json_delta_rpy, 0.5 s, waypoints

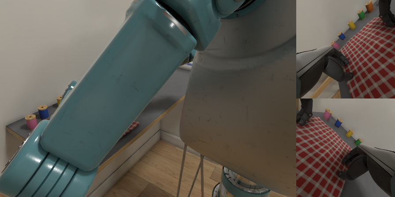R 492 103 15, 1 1 -100, 97 24 1, 32, tips 15 22 124, 21 69 126, 4 70 125. L 446 295 15, 1 0 -100, -97 -24 -1, 33, tips 14 -22 124, 21 -69 125, 4 -70 125. Base. Camera -115 488 461, 63 -61 -47, -68 -73 3

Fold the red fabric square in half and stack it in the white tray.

{"right": {"position": {"x": -5.3, "y": -2.3, "z": -1.9}, "rotation": {"roll": -0.1, "pitch": -0.1, "yaw": -0.1}, "grip": 0.15, "thumb": {"thumb_x": 0.1, "thumb_y": 8.6, "thumb_z": 0.1}, "index": {"index_x": 0.0, "index_y": -11.9, "index_z": 0.2}, "middle": {"middle_x": 0.0, "middle_y": -9.5, "middle_z": 0.1}}, "left": {"position": {"x": -6.0, "y": -1.3, "z": -2.0}, "rotation": {"roll": 0.1, "pitch": -0.1, "yaw": 0.0}, "grip": 0.16, "thumb": {"thumb_x": 0.6, "thumb_y": -8.5, "thumb_z": 0.0}, "index": {"index_x": 0.0, "index_y": 10.5, "index_z": 0.1}, "middle": {"middle_x": 0.0, "middle_y": 9.5, "middle_z": 0.0}}, "base": {"forward": 0.1, "left": -0.1, "turn_left": 0.0}}
